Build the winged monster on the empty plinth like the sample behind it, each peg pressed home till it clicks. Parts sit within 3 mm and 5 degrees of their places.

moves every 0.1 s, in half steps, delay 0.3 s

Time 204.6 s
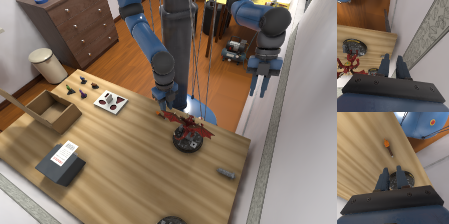C556 R490649355500600492578505562022e457580432 L574618346501591458589480459022e571583449

R497524503503492500500
R498512501
hold
hold
hold
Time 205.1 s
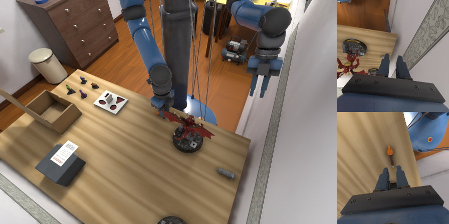C556 R488659357499600500565501576022e460581430 L574618346501591458589480459022e571583449

R500500500
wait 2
R499520498
R499538498
R499544498499502498500
R500540497
R502528499
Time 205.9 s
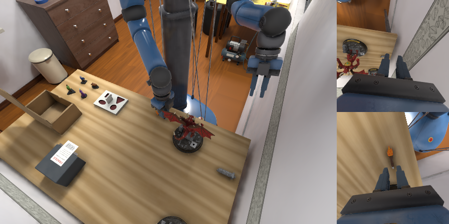C556 R487664357499600500565501576022e461581428 L574618346501591458589480459022e571583449

R500516500
R500508500
hold
hold
R500498500500500500477
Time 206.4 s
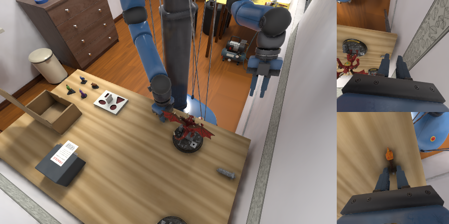C556 R487671357500600499566501575022e461581427 L574618346501591458589480459022e571583449

hold
hold
hold
hold
hold
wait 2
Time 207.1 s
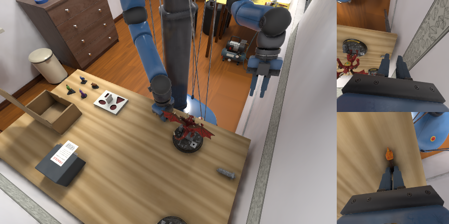C556 R488670357500600499566501575007e461582426 L574618346501591458589480459022e571583449

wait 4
R498482501503500500500
R501462502504504502500
R504448499501516494500
R509440495496530485500
R514428491492542478500
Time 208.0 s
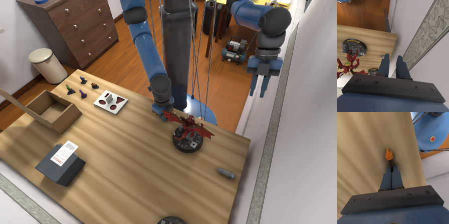C556 R487669357500600500566500575006e461581427 L574618346501591458589480459022e571583449

R517416489491546474500
R518410488491548471500
R520406486493548470500
R520404486496546470500
R521402485497544468500
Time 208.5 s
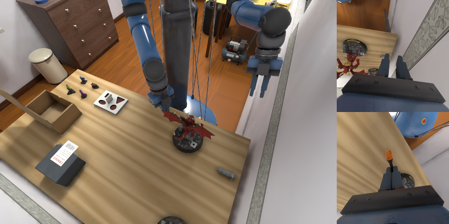C556 R490651355514599494585492553006e461579435 L574618346501591458589480459022e571583449

R525402480498542466500
R535404473499538464500
R556418461505528465500
R577438449511518463500
R590464439520512465500
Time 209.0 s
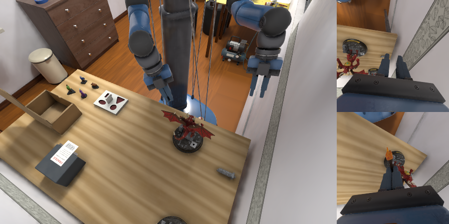C556 R496624351536591478593466514006e463577442 L574618346501591458589480459022e571583449

R595486437530508467500
R597496438535508471500
R594496441541508474500
R589498444545506479500
R586500447547506482500
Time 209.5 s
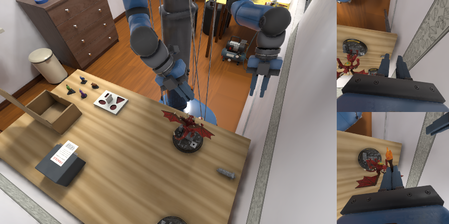C556 R517610337559579483578439490006e465582423 L574618346501591458589480459022e571583449

R579504451551508486500
R572510456553508492500
R559518464553506498500
R545520473547504500500 L499498498498500501506
R529518481538504502500 L490490488491502505500
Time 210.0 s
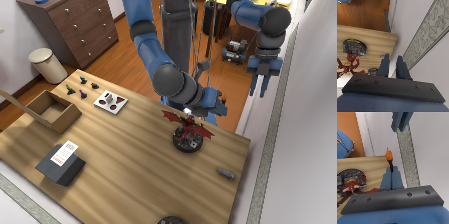C556 R541610322573567509564436457006e473582392 L574618346501591458589480459022e571583449

R520516489531504503500 L478480477483502511500
R513512494521504503500 L466468466474504519500
R507506496513502503500 L459460456468506524500
R504502499507500502500 L454456450465506527500
L451458447463506528500
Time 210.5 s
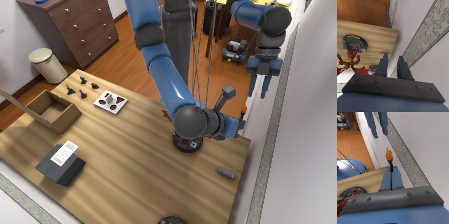C556 R552615315574559533562460432006e481574371 L572616343497588452589481459028e571583449

L458466449468504524500
L467478457476502518500
L476492468485502510500
L487506477
R498500501
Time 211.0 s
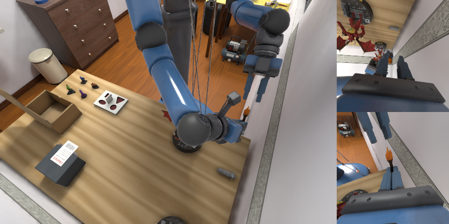C556 R553616315573557536562465429006e483573368 L560605330476566429591490460028e571583450

L497502497
hold
hold
hold
hold
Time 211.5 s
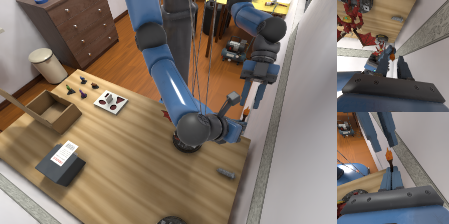C556 R553616315573557536562465430006e483573369 L556605325472560425591491460028e571583448

L495508488500498503500
L492516478
L490518475500498503500
L491516476
L493512482
L495506491
L497502497
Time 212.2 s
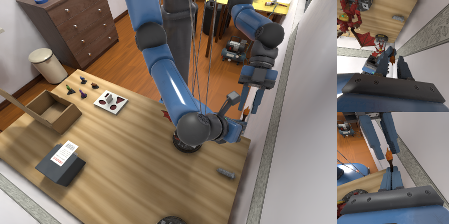C556 R553616315573558536562465430006e483573369 L555608321472559424592493461028e571583445

hold
hold
L500500500500500500472
hold
hold
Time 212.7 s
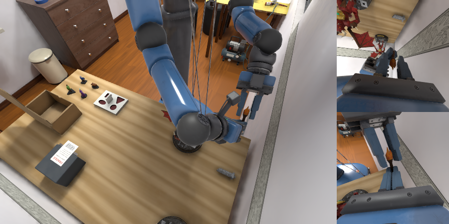C556 R553616315573558536562465430006e483573369 L554610318472559424592493461028e571583442

L500498500
hold
hold
R500500500
hold
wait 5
